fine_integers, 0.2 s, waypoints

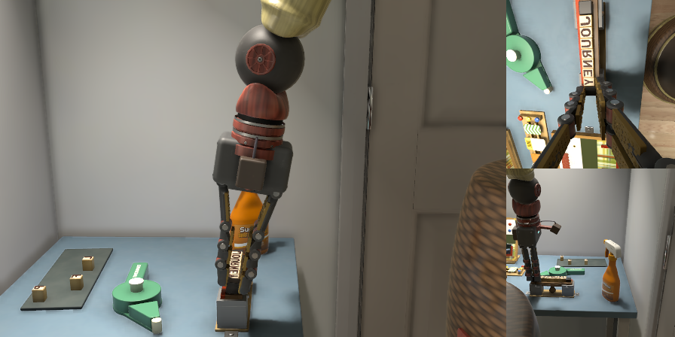R 443 -166 79, 16 -4 -99, -96 22 -16, 15. Base. Camera 542 492 381, -18 -95 -24, -98 19 -1
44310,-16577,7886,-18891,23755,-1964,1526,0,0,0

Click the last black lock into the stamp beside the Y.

44191,-16515,7762,-19048,23955,-1478,45,1,0,0
